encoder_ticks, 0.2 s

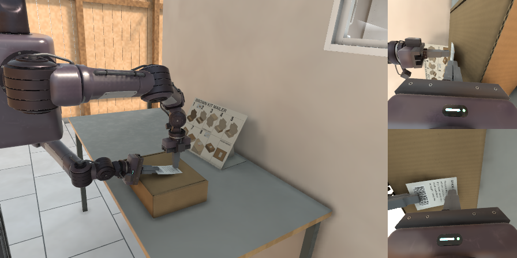R joints 88 -6 -119 51 -65 16 61, 557 19 918, 0 0 -100, 100 0 0, 0. L joints 3 15 -72 93 68 -18 -77, 465 20 916, 97 0 -25, -25 0 -97, 0. Torso joints 829. Base. Camera 47 -879 1461, 52 78 -34, 85 -53 6
3046,1975,694,2627,1303,2227,2745,0,2082,2220,1232,3107,2820,1849,1172,0,829,0,0,2048

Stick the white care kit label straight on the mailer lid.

3040,1973,691,2620,1307,2226,2743,0,2080,2218,1232,3095,2818,1854,1180,0,829,0,0,2048
